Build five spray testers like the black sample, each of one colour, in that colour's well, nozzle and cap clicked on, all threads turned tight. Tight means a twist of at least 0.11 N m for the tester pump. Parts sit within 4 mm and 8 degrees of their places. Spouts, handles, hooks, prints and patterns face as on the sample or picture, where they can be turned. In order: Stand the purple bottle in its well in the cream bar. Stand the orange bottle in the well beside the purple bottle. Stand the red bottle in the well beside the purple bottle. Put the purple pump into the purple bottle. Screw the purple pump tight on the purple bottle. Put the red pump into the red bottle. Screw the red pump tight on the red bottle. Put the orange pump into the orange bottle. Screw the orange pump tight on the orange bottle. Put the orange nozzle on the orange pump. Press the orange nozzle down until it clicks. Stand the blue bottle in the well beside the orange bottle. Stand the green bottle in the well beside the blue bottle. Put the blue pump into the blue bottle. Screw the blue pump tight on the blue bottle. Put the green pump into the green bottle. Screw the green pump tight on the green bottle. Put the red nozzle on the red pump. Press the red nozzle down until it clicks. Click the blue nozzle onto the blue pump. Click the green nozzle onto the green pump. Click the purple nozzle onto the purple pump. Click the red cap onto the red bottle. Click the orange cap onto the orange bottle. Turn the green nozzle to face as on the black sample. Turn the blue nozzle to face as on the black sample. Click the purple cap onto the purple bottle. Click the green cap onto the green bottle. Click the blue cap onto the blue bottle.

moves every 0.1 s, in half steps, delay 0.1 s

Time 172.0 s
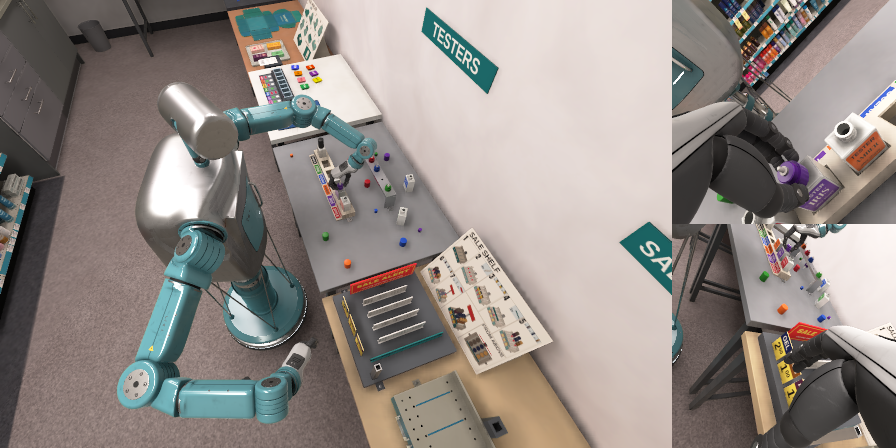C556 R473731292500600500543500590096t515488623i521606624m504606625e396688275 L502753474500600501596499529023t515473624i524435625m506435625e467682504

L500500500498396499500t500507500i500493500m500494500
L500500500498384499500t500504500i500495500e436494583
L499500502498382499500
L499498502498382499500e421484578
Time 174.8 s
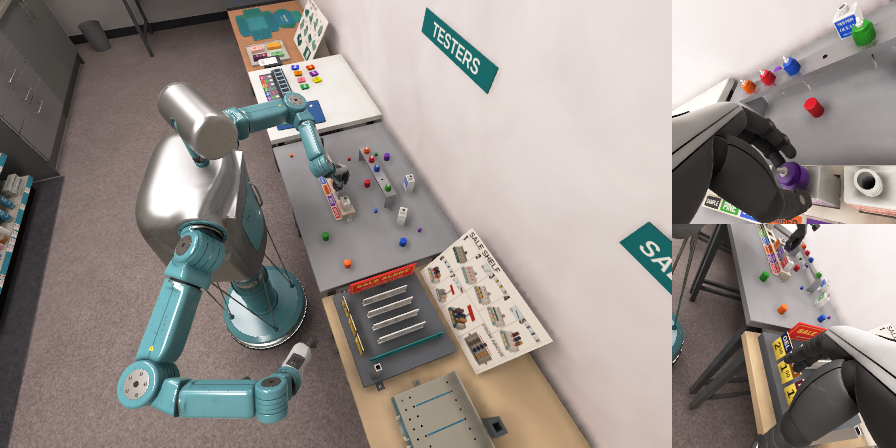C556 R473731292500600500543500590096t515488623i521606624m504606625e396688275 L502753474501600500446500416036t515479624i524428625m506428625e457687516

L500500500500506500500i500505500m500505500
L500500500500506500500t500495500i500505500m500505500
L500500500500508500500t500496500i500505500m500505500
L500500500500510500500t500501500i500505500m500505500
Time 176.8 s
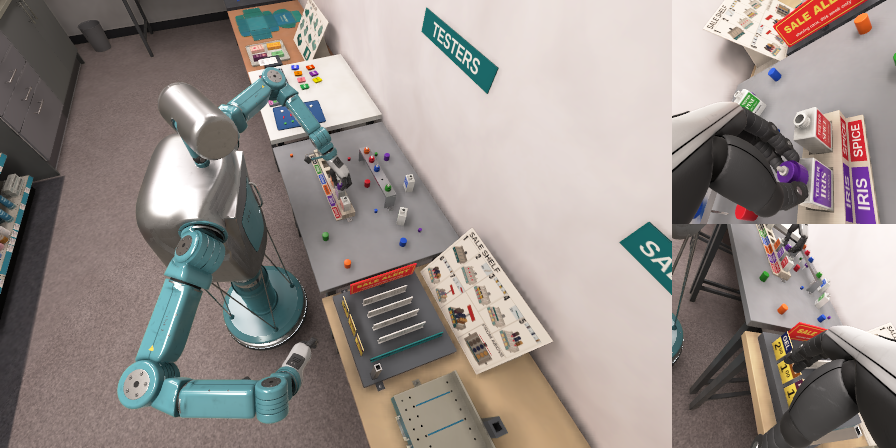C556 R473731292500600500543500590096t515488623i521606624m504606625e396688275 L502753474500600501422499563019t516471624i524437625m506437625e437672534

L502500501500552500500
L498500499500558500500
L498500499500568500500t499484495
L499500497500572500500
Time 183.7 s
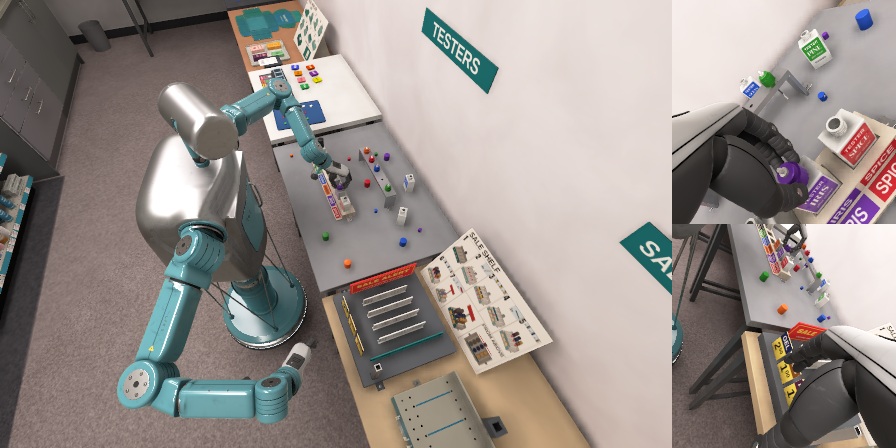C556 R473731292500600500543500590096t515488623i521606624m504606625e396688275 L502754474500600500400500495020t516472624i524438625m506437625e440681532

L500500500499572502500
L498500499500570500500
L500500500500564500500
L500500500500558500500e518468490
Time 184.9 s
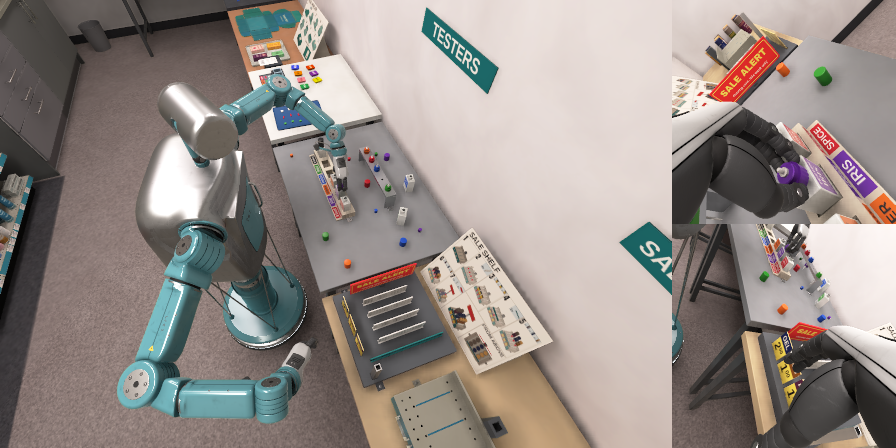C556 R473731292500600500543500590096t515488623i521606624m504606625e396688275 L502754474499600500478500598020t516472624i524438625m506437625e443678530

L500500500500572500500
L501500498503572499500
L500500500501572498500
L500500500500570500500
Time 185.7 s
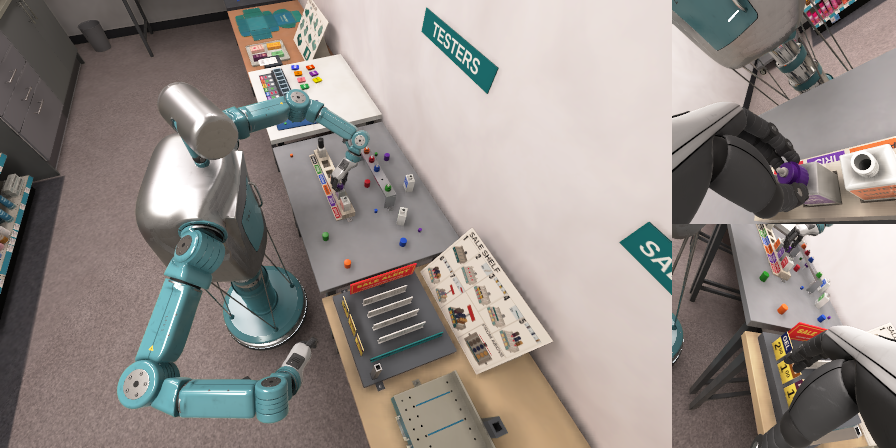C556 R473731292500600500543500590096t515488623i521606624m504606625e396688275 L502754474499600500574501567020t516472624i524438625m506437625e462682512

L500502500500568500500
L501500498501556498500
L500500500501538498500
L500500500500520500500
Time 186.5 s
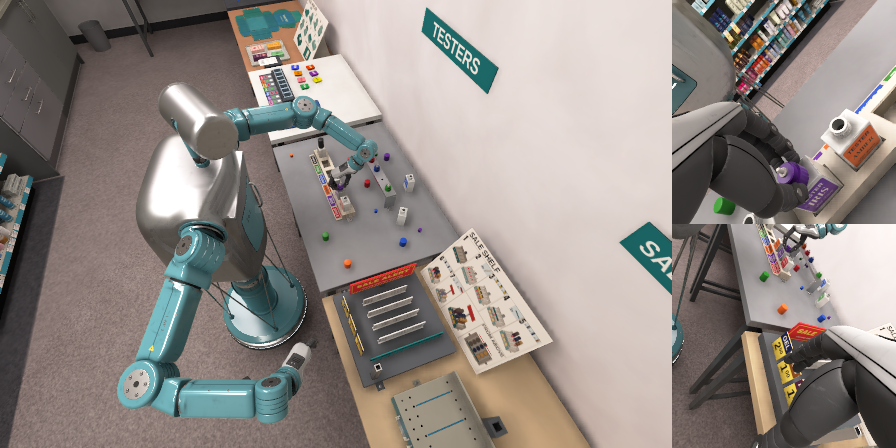C556 R473731292500600500543500590096t515488623i521606624m504606625e396688275 L502754474500600500599501517020t516472624i524438625m506437625e468682502

L500500500501492498500t500501500i500499500m500499500
L500500500501488498500
L500500500500472500500t500501500i500498500m500498500
L500500500500452500500t500502500i500498500m500498500
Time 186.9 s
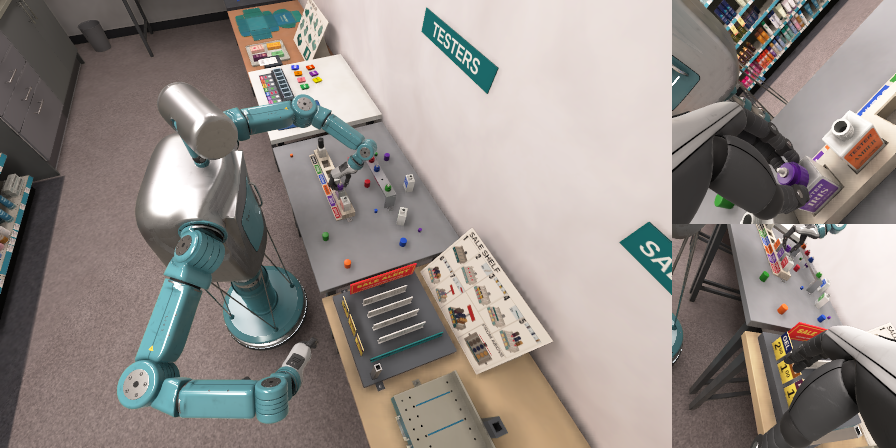C556 R473731292500600500543500590096t515488623i521606624m504606625e396688275 L502754474500600500597500523023t515474624i524436626m506436625e468681502

L502500501500422500500t500504500i500496500m500496500
L500500500500398500500t500505500i500493500m500494500e451498571
L499500502498386499500t500503500
L499500502498382499500e425486585
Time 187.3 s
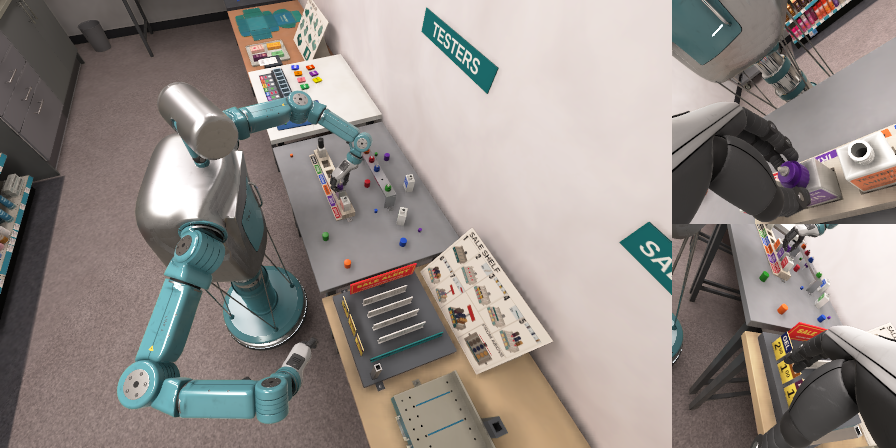C556 R473731292500600500543500590096t515488623i521606624m504606625e396688275 L502754474500600501572500570030t515477624i524432625m506432625e462681512

L499500502498380499500
L500498500498384499500
L500498500498400499500e440472547
L500498500500416500500
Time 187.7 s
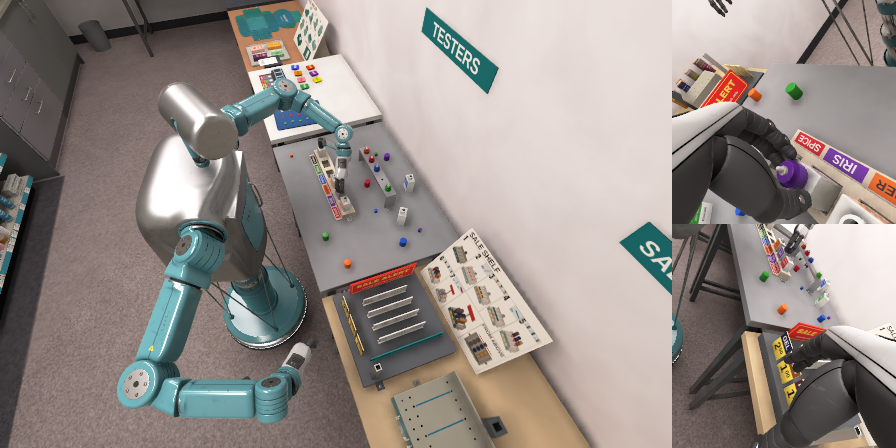C556 R473731292500600500543500590096t515488623i521606624m504606625e396688275 L502754474500600501494499600035t515478624i524429625m506429625e446679528

L500500500500424500500
L498500499498434499500
L498500499498444499500e490484505
L499500497500448500500e485502509
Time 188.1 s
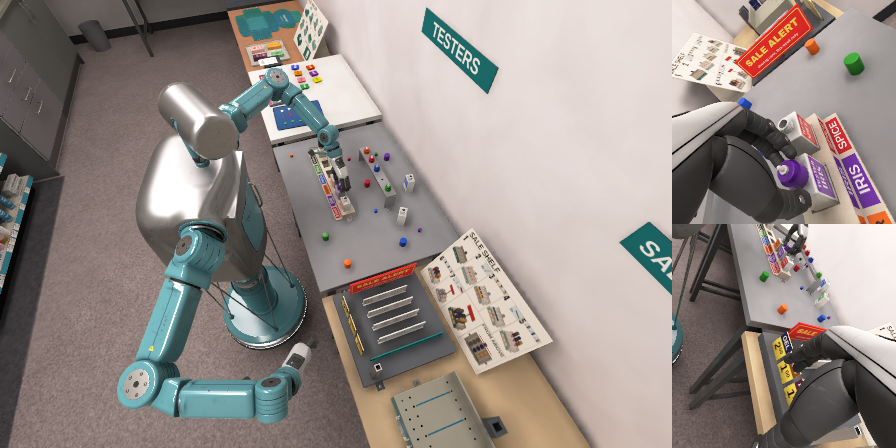C556 R473731292500600500543500590096t515488623i521606624m504606625e396688275 L502754474500600501441499581035t515478624i524429625m506429625e439671532

L499500497500446500500
L500500500500444500500
L502500501500434500500
L503500502501420498500
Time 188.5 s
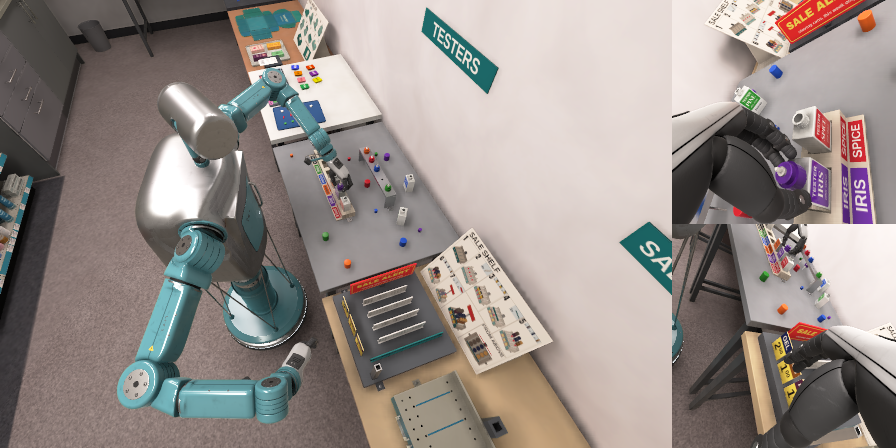C556 R473731292500600500543500590096t515488623i521606624m504606625e396688275 L501754474500600501415499552035t515478624i524429625m506429625e437674534

L503498502499406497500
L503498499499392497500e552528466
L503500499499384497500
L503498499501382498500
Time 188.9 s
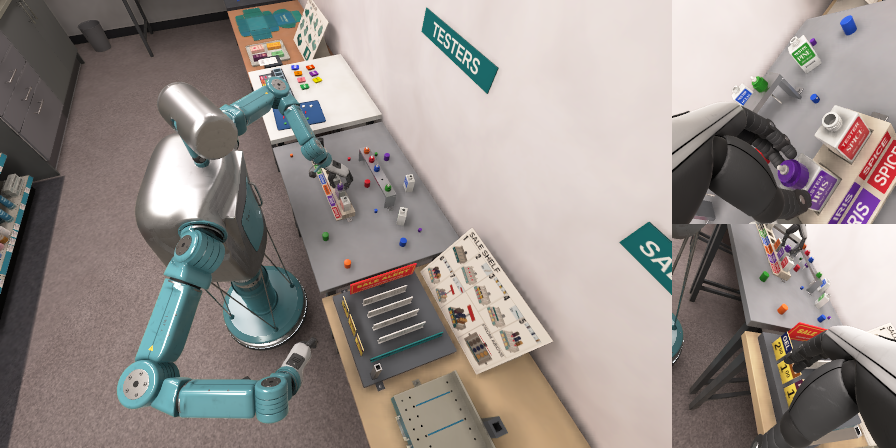C556 R473731292500600500543500590096t515488623i521606624m504606625e396688275 L501754474500600500401500488035t515478624i524429625m506429625e441681531

L500500500500390500500e571530431
L498500499502416501500
L498502499502446501500
L500502500502474501500
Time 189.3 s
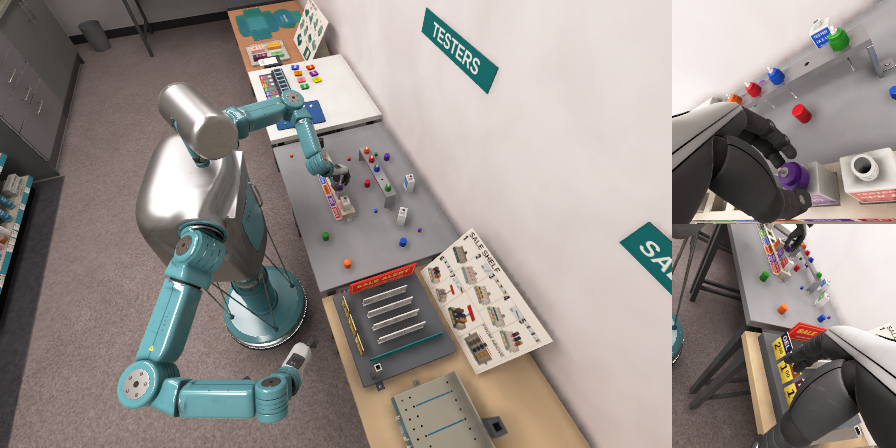C556 R473731292500600500543500590096t515488623i521606624m504606625e396688275 L502754474501600500436501423035t515478624i524429625m506429625e455687518

hold
hold
L500500500499504502500t500498500i500502500m500502500
L500500500499506502500t500495500i500505500m500505500
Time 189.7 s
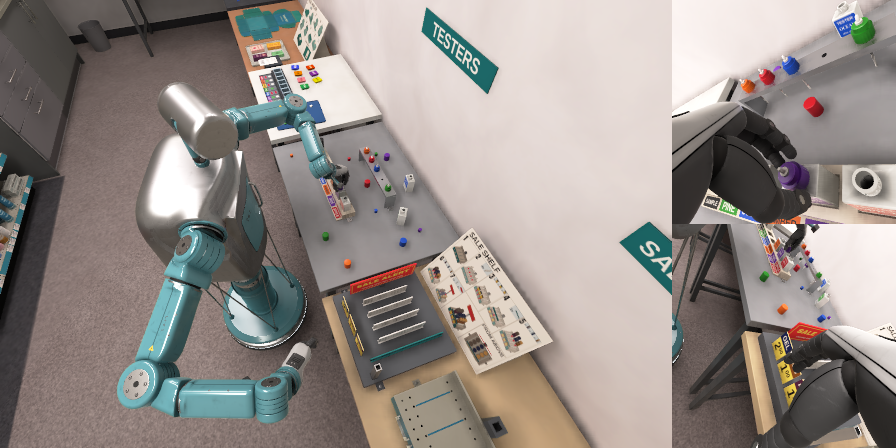C556 R473731292500600500543500590096t515488623i521606624m504606625e396688275 L502754474500600501446501416035t515478624i524429625m506429625e457689516

L499500502500506500500i500505500
L500500500500506500500t500496500i500506500m500505500
L500500500500508500500t500496500i499506500m500505500
L500500500500510500500i499506500m500505500
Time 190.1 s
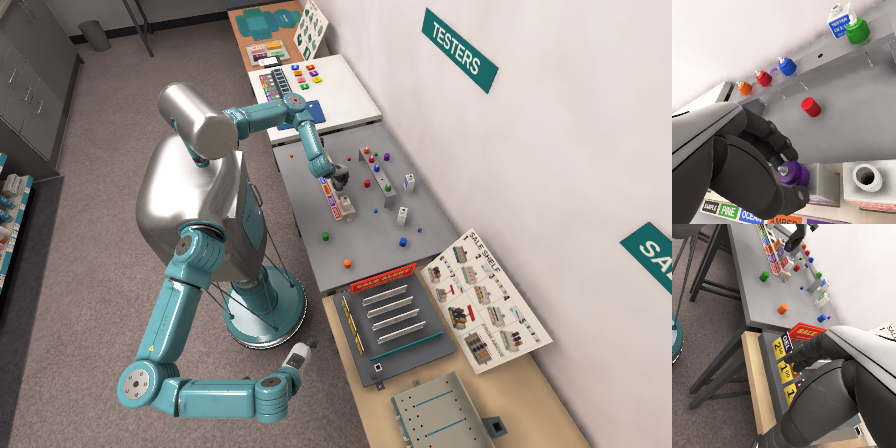C556 R473731292500600500543500590096t515488623i521606624m504606625e396688275 L502754474500600500442500418025t515474624i524434626m506434625e456688517

L500500500500522500500t500501500i500501500m500505500
L500500500500534500500t500497499i500502499m500502499
L500500500500550500500t501489497i499505498m500503498e473480532
L500502500500564500500t501486497i499507498m500503498
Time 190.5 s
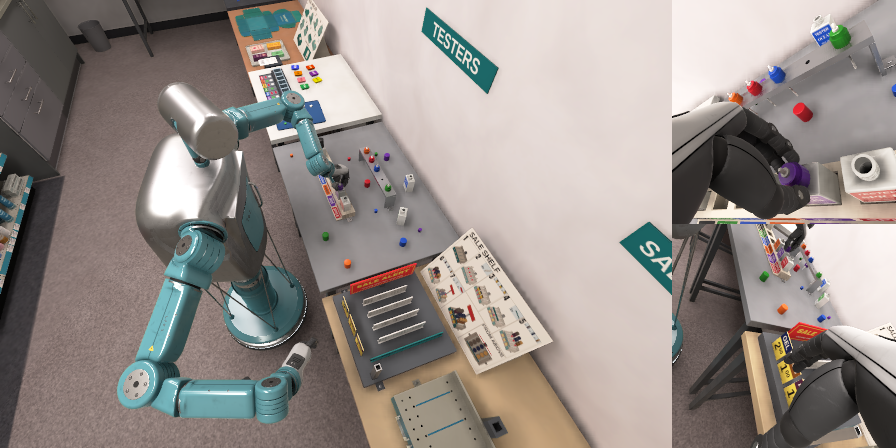C556 R473731292500600500543500590096t515488623i521606624m504606625e396688275 L502754474500600501430501428022t515474624i524437626m506438626e454687520

L498500499500570500500m500504498
L498500499500570500500t499488497i499507498
L500500500499570502500i499508498e453478537
L500500500499572502500t498487496i499509497m500505498
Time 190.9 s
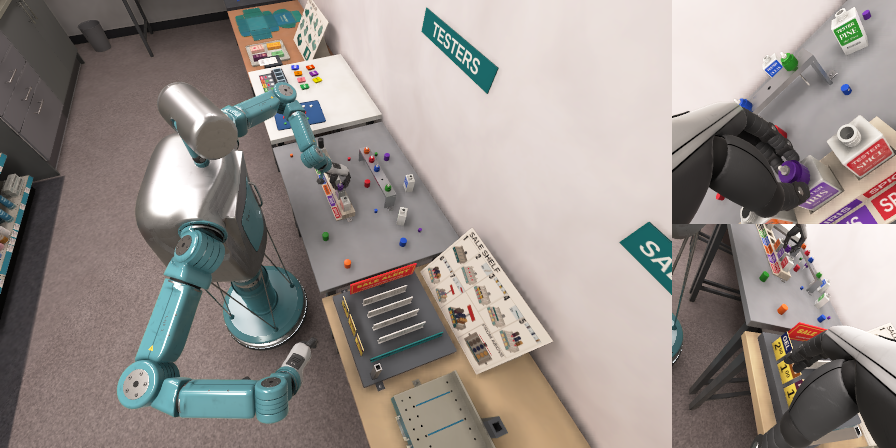C556 R473731292500600500543500590096t515488623i521606624m504606625e396688275 L502754474500600501405501470020t517472624i524436626m506438625e445683528

L500500500498572499500t498485496i498510497m500506498
L498502499498568499500t497484495i498511497
L498500499499552502500t495484495e486476510
L500500500500498500500t492485495
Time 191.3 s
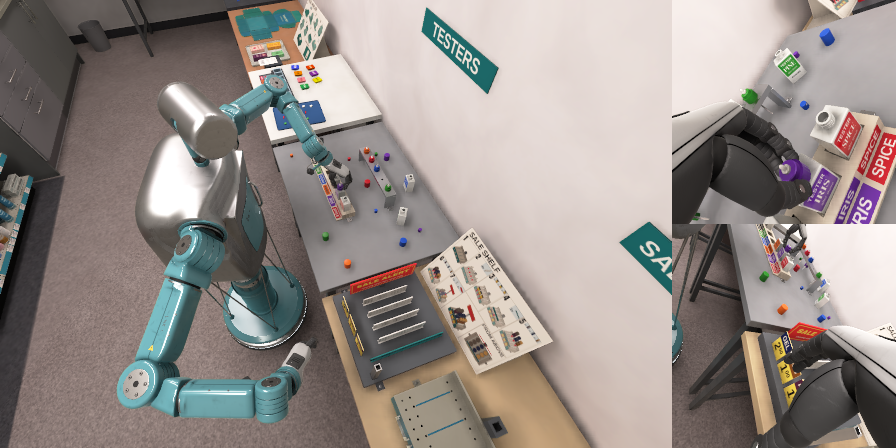C556 R473731292500600500543500590096t515488623i521606624m504606625e396688275 L502754474501600501402500520018t521471624i523436626m506440624e437679534

hold
Lt490486495i499512496m501503498
hold
hold
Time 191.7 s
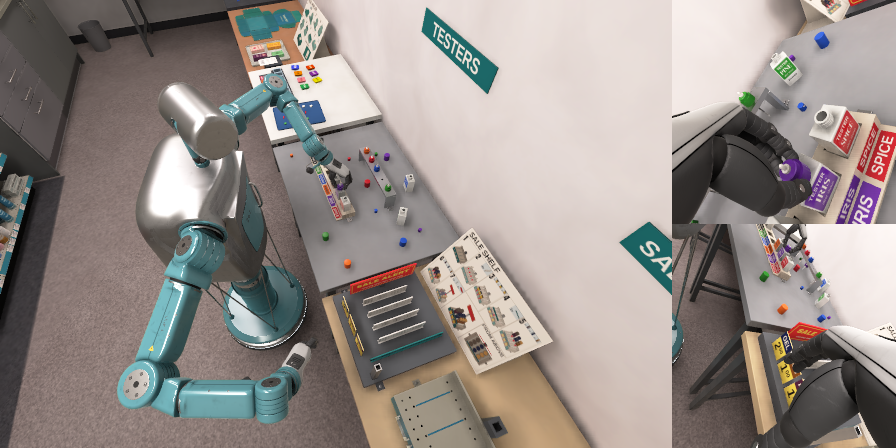C556 R473731292500600500543500590096t515488623i521606624m504606625e396688275 L502754475501600501402501519019t520471624i524436626m506439624e437678534

L499498497t494487497i499510497m500503499
L499496497t496494499i500505499m500501500
L498494499t500501500i500499500m500499500
L500492500
L500478500t499501500i499498500m500498500
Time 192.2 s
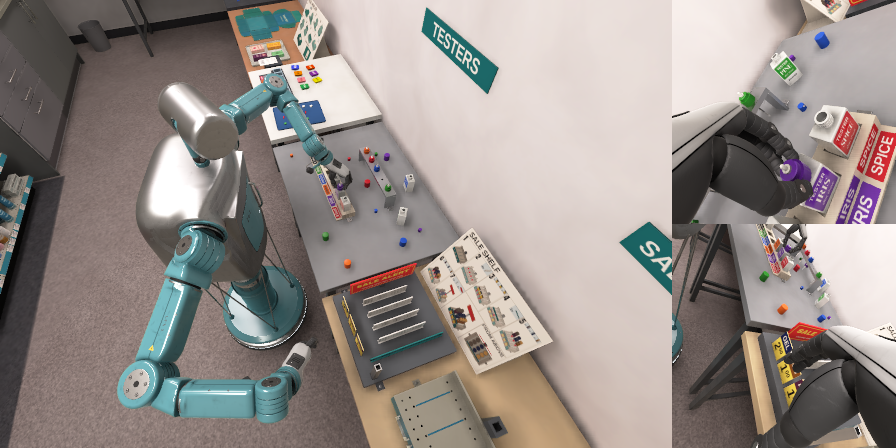C556 R473731292500600500543500590096t515488623i521606624m504606625e396688275 L502754474500600501402500518020t521472624i524435626m506439625e437678534

L503462502500500500500t498502500i500498500m500497500
L514444516500494500500t498504500i500497500m500495500
L529438532500488500500t496510500i500491500m500488501
L550452555500482500500t496514500i500487499m500484501
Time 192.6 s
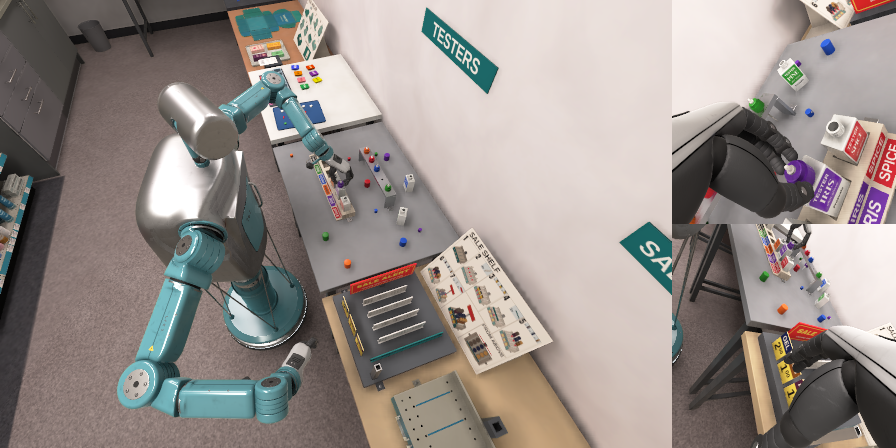C556 R473731292500600500543500590096t515488623i521606624m504606625e396688275 L503746476501600501401501517026t520474624i524432626m506436624e435675535

L569472574500476500500t496510500
L578488582500472500500m500492500
L579494585500468500500i500498500
L577500584500468500500t499501500
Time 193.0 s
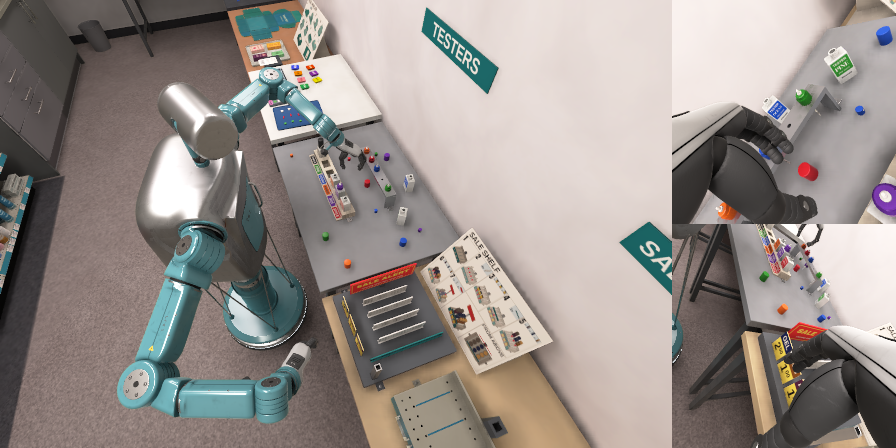C556 R473731292500600500543500590096t515488623i521606624m504606625e396688275 L516739490500600500400500501052t516486624i524419625m506420625e436672534

L576502583500470500500
L571508575500472500500e539500475
L559512563501474498500
L542518545501482498500
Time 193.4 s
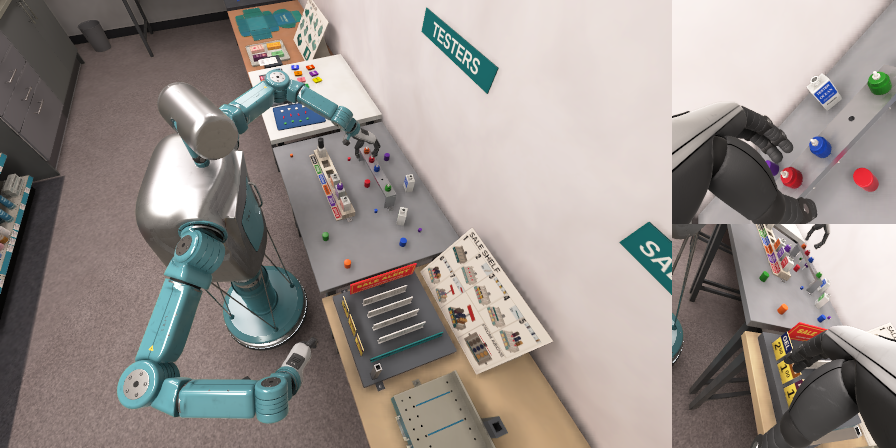C556 R473731292500600500543500590096t515488623i521606624m504606625e396688275 L532739507499600499402499478054t515488624i524419625m506419625e443673530

L525524528501488498500
L511516512
L502506504
L500500500502498501500
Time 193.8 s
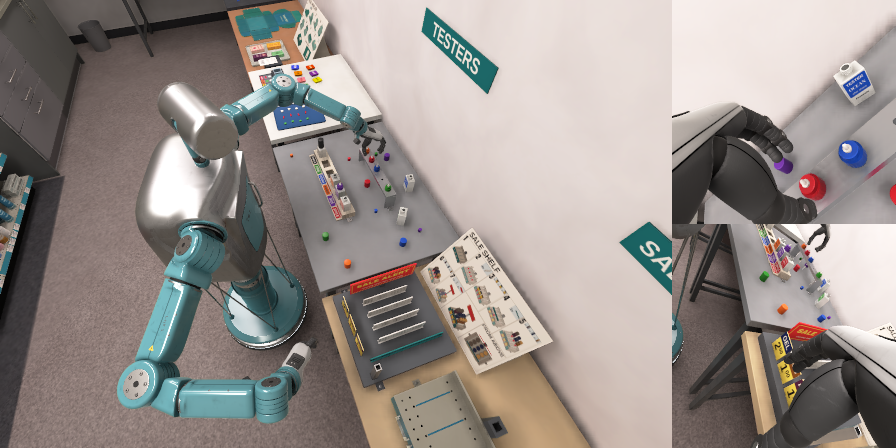C556 R473731292500600500543500590096t515488623i521606624m504606625e396688275 L539743514500600500405500469054t515488624i524419625m506419625e448675527

hold
L500500500500500500500
hold
hold
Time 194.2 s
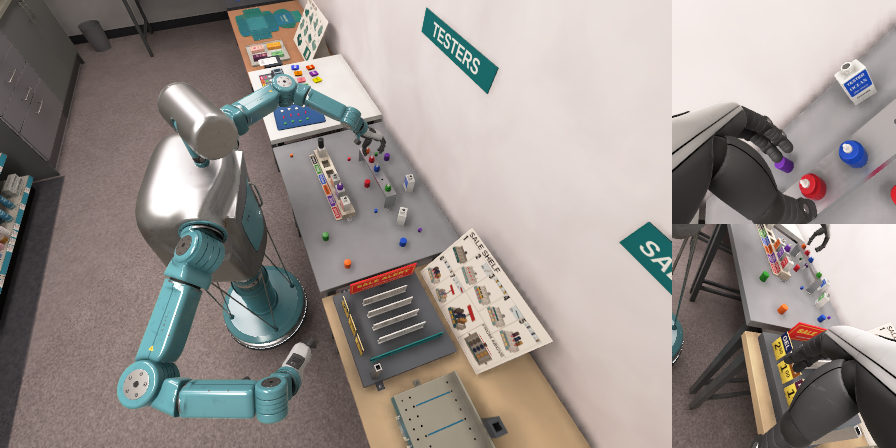C556 R473731292500600500543500590096t515488623i521606624m504606625e396688275 L539743514500600500405500468054t515488624i524419625m506419625e448675527

L500512500t500497500i500503500m500503500
L500526500t500494500i500505500m500505500
L500534500i500505500
L500534500t500495500i500505500m500505500
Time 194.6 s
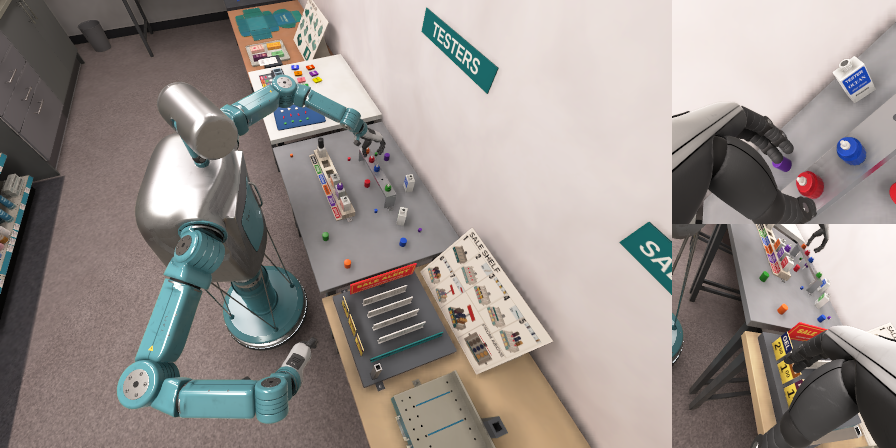C556 R473731292500600500543500590096t515488623i521606624m504606625e396688275 L539746514500600500405500468049t515485624i524421625m506421625e448676526

L500532500t500496500i500505500m500505500
L500526500t500496500i500505500m500505500
L500518500t500496500i500505500m500505500
L500510500t500496500i500505500m500505500
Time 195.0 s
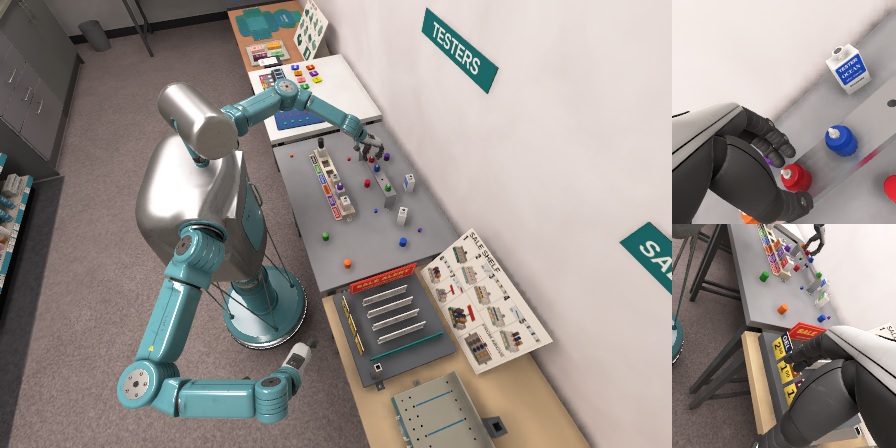C556 R473731292500600500543500590096t515488623i521606624m504606625e396688275 L539752514500600500405500468038t516480624i524427625m506428625e449679525

Lt499496500i500505500m500505500
Lt499496500i500505500m500505500
Lt500496500i500505500m500505500
Lt500495500i500505500m500505500
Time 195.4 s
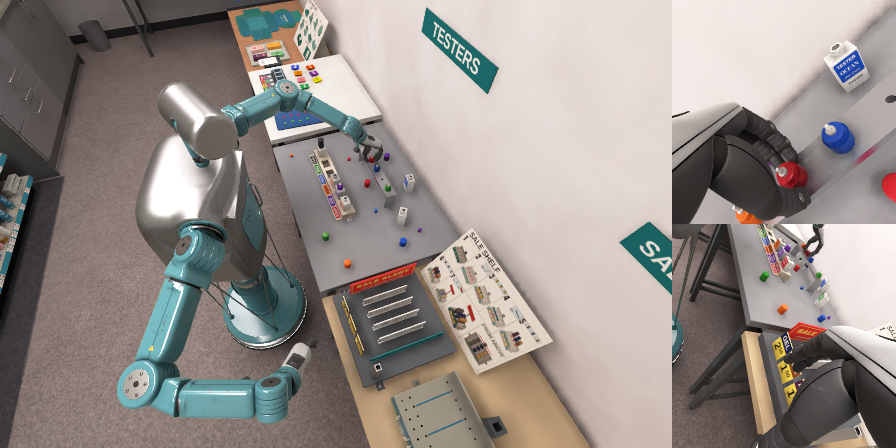C556 R473731292500600500543500590096t515488623i521606624m504606625e396688275 L539754514500600500405500468027t515475624i524433625m506434625e449680525

Lt500495500i500505500m500505500
Lt500499500i500501500m500501500
Lt501493498i499503499m500503498
Lt501486496i499506498m500506497
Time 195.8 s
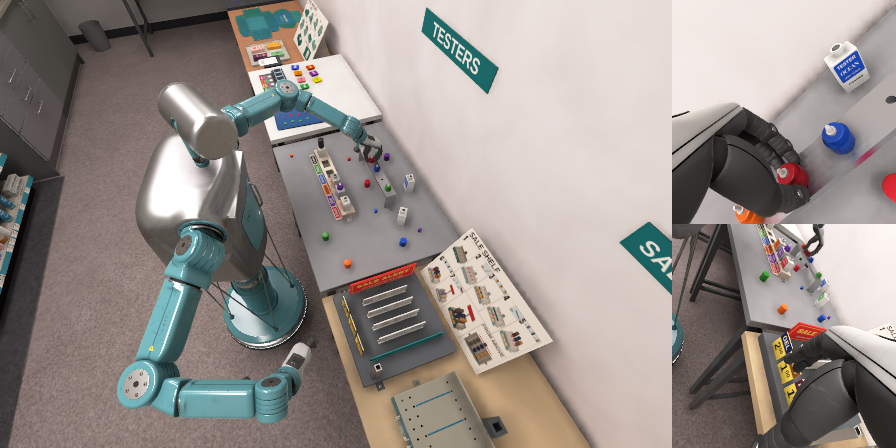C556 R473731292500600500543500590096t515488623i521606624m504606625e396688275 L539753514500600500405500468023t515474625i524437626m506436626e449680525

L500498500t502482494i499508497m500508496
L500480500t501486496i499506498m500507497
L500458500t500490497i499505498m500506497
L500434500500496500500m500506498e493464507
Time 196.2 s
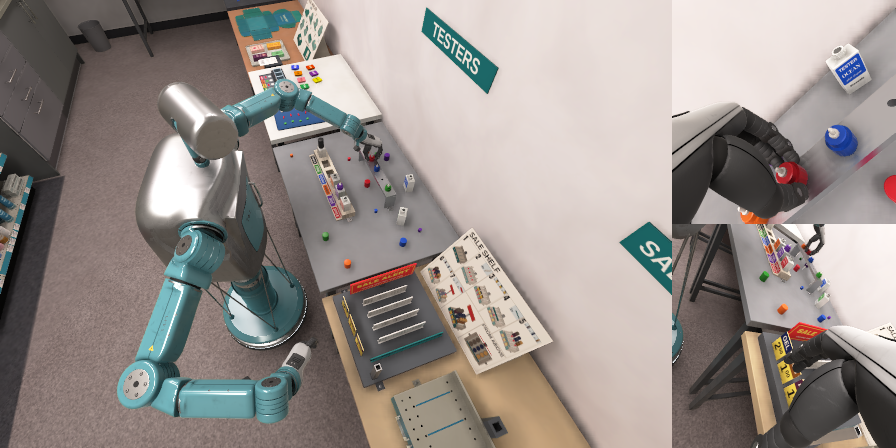C556 R473731292500600500543500590096t515488623i521606624m504606625e396688275 L539751514500600500405500468020t516472624i524438625m506436625e449679526

L500416500500492500500
L498402496500488500500i499504499
L492402486500486500500
L478420460500484500500
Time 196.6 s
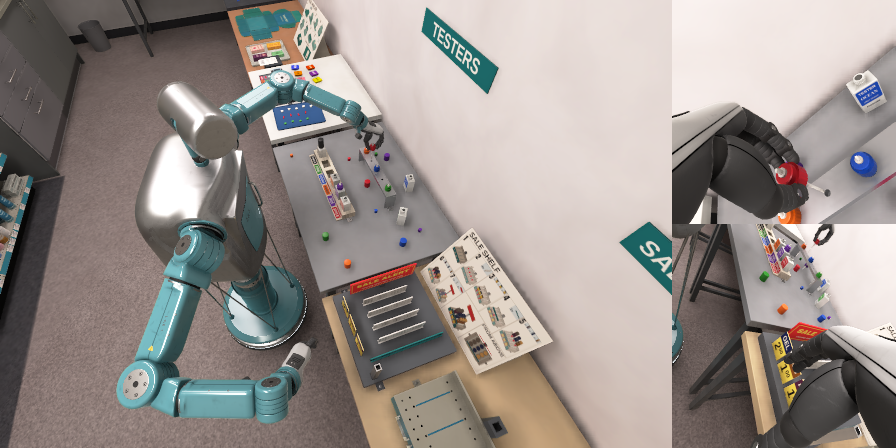C556 R473731292500600500543500590096t515488623i521606624m504606625e396688275 L538732514500600500407500462020t515472624i524438625m506437625e447671527

L463446434500484500500t501488497
L453472416500482500500t501487497i499506498m500507497e507474493
L451490408499482502500t501485496i499507498m500508497
L449500404499482502500t501484496
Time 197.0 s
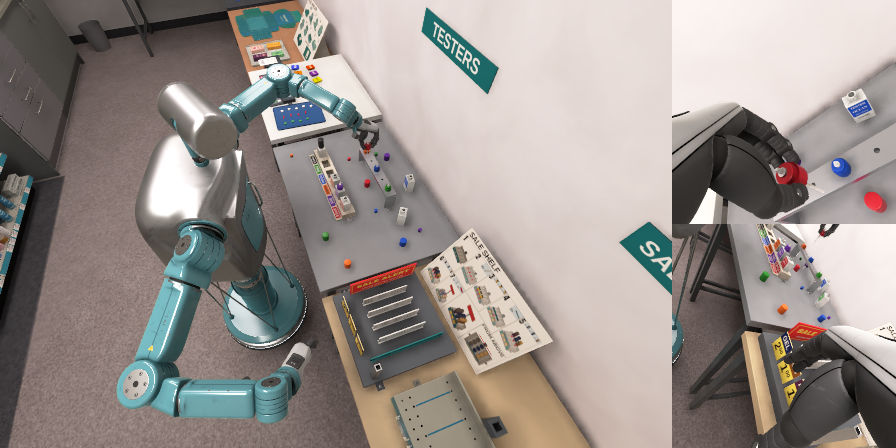C556 R473731292500600500543500590096t515488623i521606624m504606625e396688275 L530722499501600500413501451020t515472624i524438625m506436625e446665527

L449502404499484502500m499509497
L448506406499482502500
L448508406500482500500
L448512406500482500500e547498452
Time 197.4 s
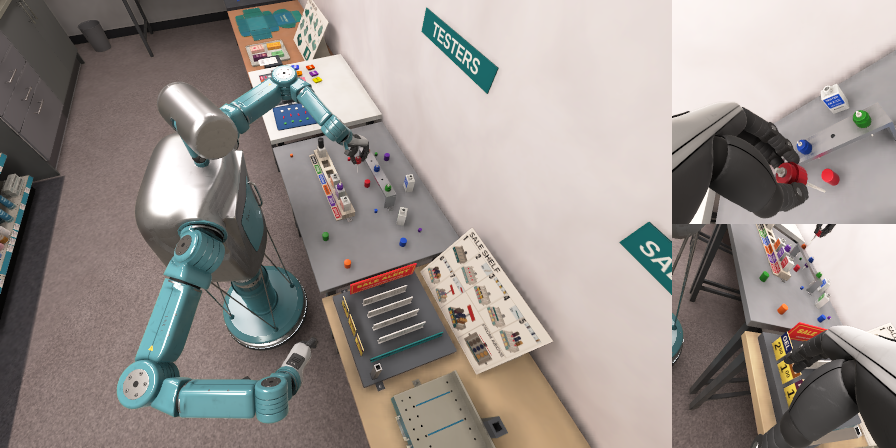C556 R473731292500600500543500590096t515488623i521606624m504606625e396688275 L519723479501600500420500440019t515471624i524438625m506436626e452664522

L451518408499484502500e548500445
L459530422499484502500e545510443
L467538439500486500500t500490497i499504499m500506497e537516448
L480542464499490502500
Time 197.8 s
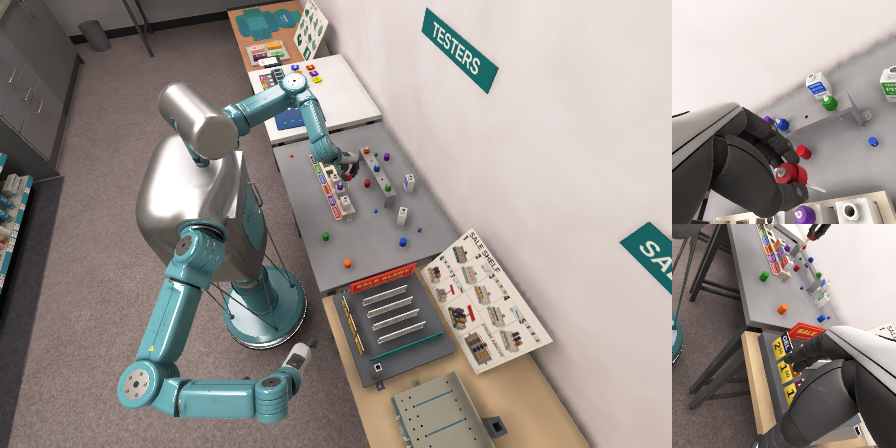C556 R473731292500600500543500590096t515488623i521606624m504606625e396688275 L509728461501600500428501431019t515471624i524438625m506436626e462665511

L492538483499494502500
L498522496500496500500
hold
L500500500
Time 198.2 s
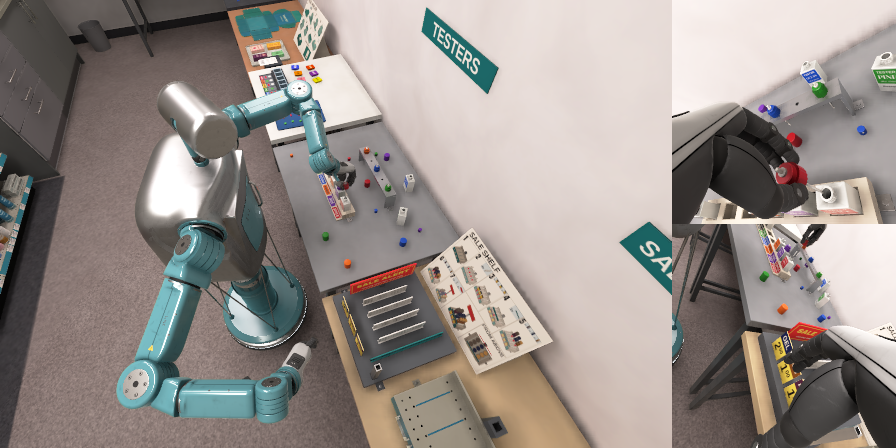C556 R473731292500600500543500590096t515488623i521606624m504606625e396687275 L508734458501600500431500427020t515472624i524438625m506436625e466669506

hold
hold
Le497528508
Le495556508
Lt500489497i499505498e492566509
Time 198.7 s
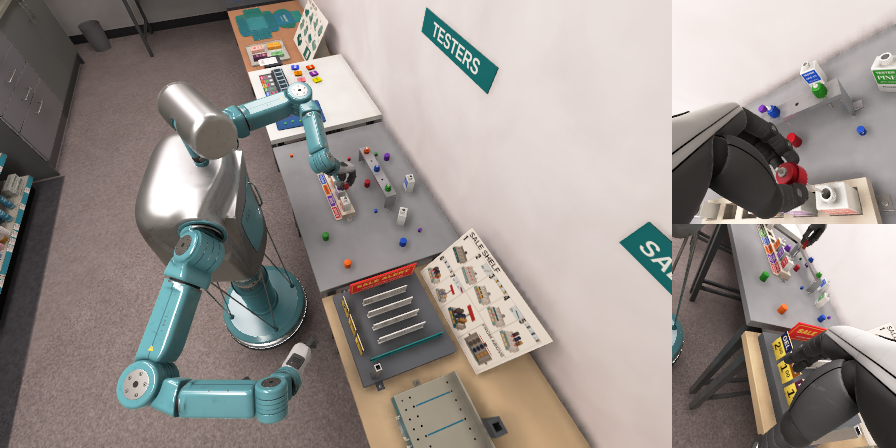C556 R473731292500600500543500590096t515488623i521606624m504606625e396688275 L507734457501600500431500428020t515472624i524438625m506436625e466671506

Li499505499e491564504
Le490564501
Le489564495
Le488562493
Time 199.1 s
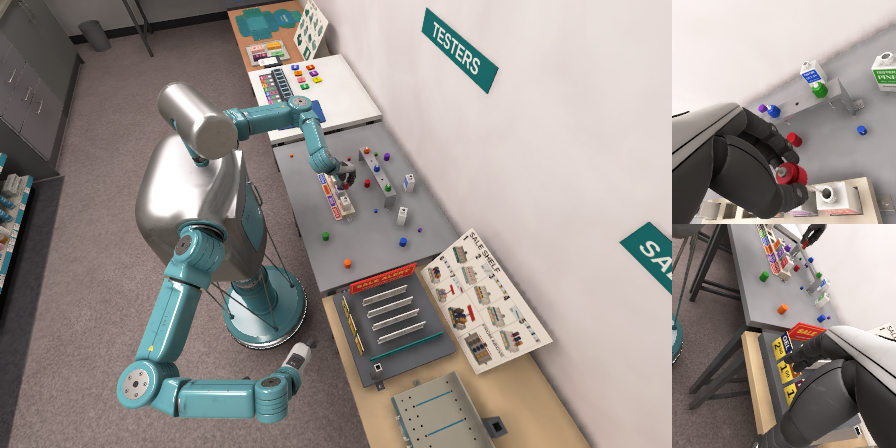C556 R473731292500600500543500590096t515488623i521606624m504606625e396688275 L508734458501600500431500427020t515472624i524438625m506436625e464685508

hold
Le497518498
hold
hold
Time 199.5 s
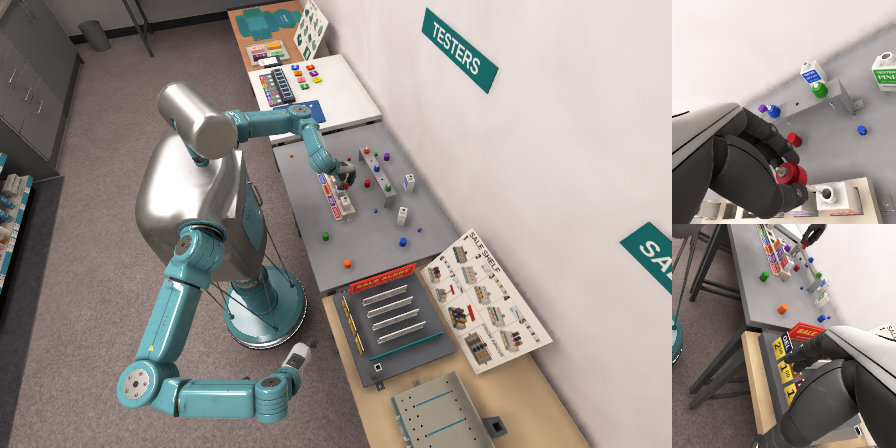C556 R473731292500600500543500590096t515488623i521606624m504606625e396688275 L507734457501600500431500428020t515472624i524438625m506436625e462693506

hold
L500514500498500499500e500494504
L500530500e499492506
L500540500498500499500e499492506
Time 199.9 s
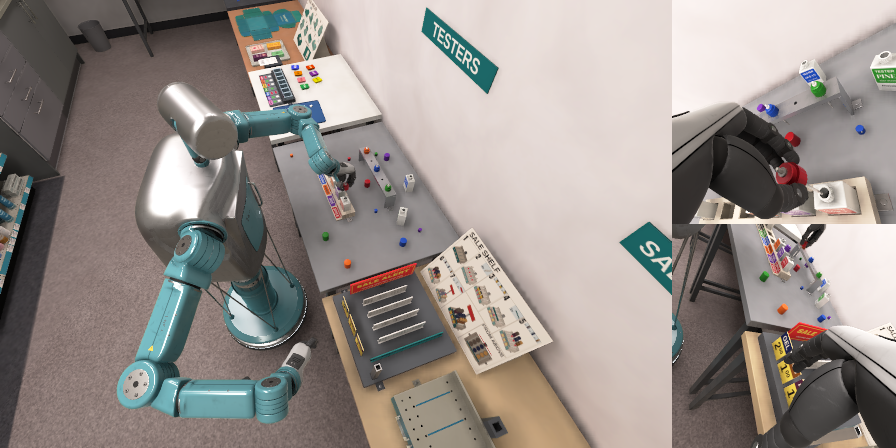C556 R473731292500600500543500590096t515488623i521606624m504606625e396688275 L508736457501600499431500428020t515472624i524438625m506436625e462693507

L500544500e500494504
L500546500e499504502
L500542500e497512498
L500536500
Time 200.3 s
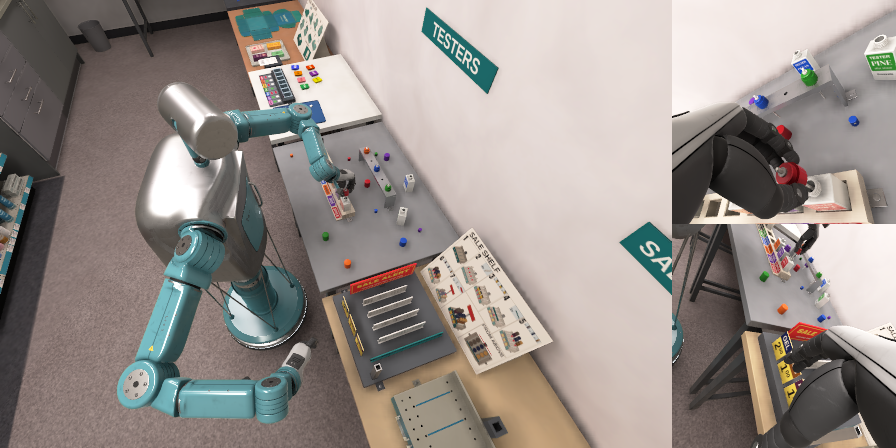C556 R473731292500600500543500590096t515488623i521606624m504606625e396688275 L508745457501600499431500428020t515472624i524438625m506436625e462693507

L498528499
L500520500
L500514500
L500508500
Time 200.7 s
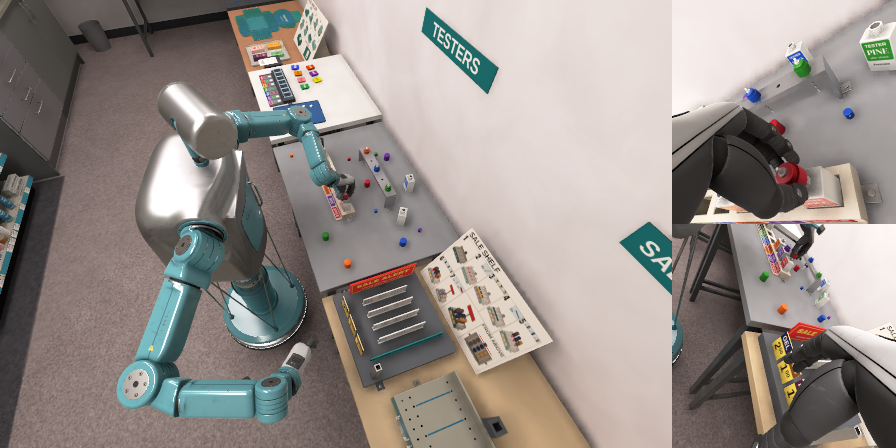C556 R473731292500600500543500590096t515488623i521606624m504606625e396688275 L508751457501600499431500428020t515472624i524438625m506436625e461696507

L500504500
L500502500
hold
hold
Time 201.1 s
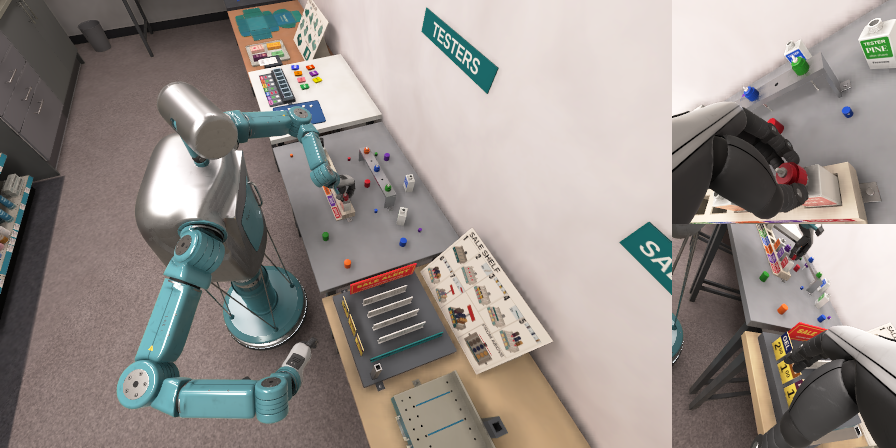C556 R473731292500600500543500590096t515488623i521606624m504606625e396688275 L508752457501600499431500428020t515472624i524438625m506436625e461696507

hold
L500500500500522500500
L500500500500548500500
L500502500500578500500e466472559
L498502499498600499500i499505498
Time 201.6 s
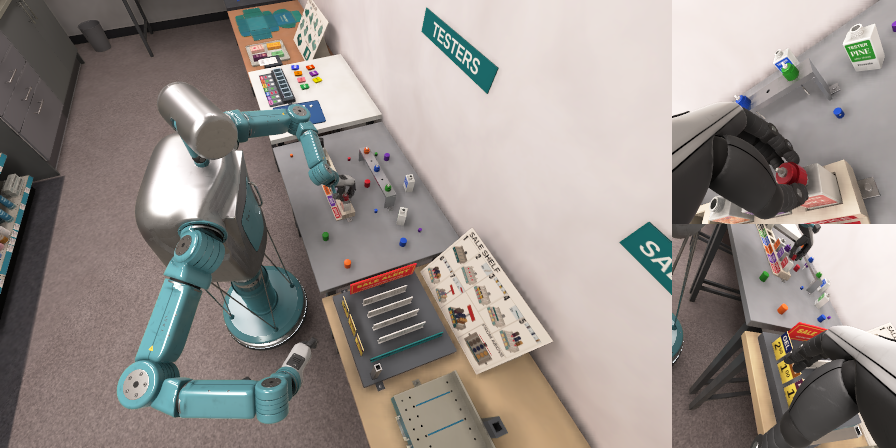C556 R473731292500600500543500590096t515488623i521606624m504606625e396688275 L508752457501600499420500440020t515472624i524438625m506436625e459695510

L498502499497610501500t500487497i499506498m500507498
L498502499499612502500t501485496i499507497m500508497e448460560
L497502501500604500500t501484496
L497502501497594501500i499507498e483452523
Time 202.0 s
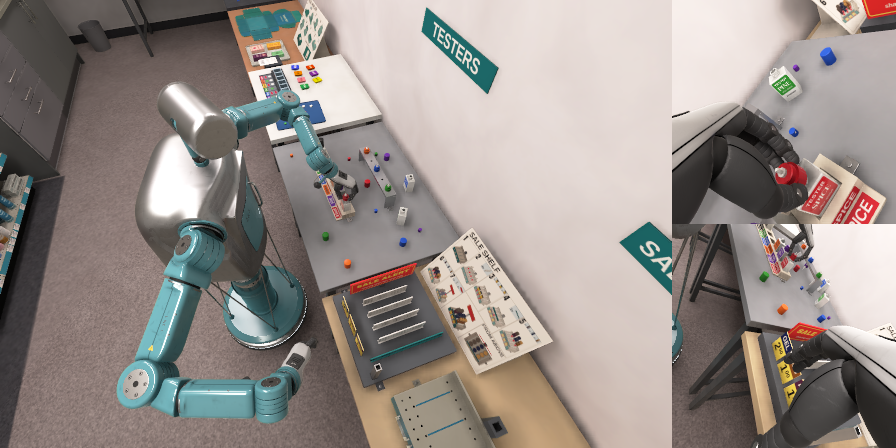C556 R473731292500600500543500590096t515488623i521606624m504606625e396688275 L507752457499600498401499512020t515472624i524438625m506437625e449687524

L498502499497582501500
L500502500498570499500
L500502500500564500500
L501502503500562500500
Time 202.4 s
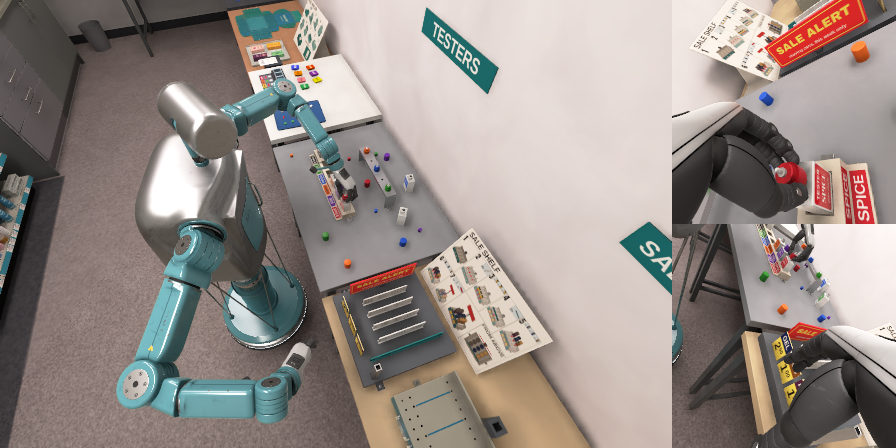C556 R473731292500600500543500590096t515488623i521606624m504606625e396687275 L507752457498600498426500567019t515472624i524438625m506437625e447679527

L500502500500564500500e515506488
L500502500500566500500
L500502500500574500500
L498502499499594502500
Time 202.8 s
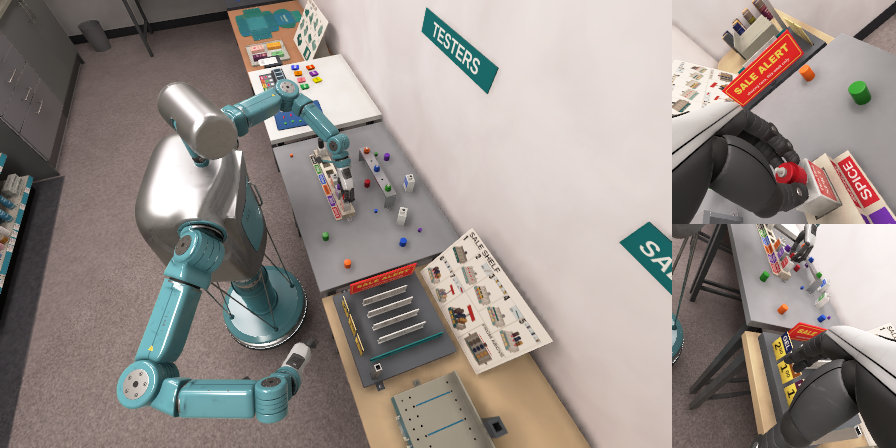C556 R473731292500600500543500590096t515488623i521606624m504606625e396688275 L507752457498600499464500593019t515472624i524438625m506437625e451680524

L498502499499608502500e560524431
L498502499499614502500
L498502499500616500500
L498502499500616500500e560504396
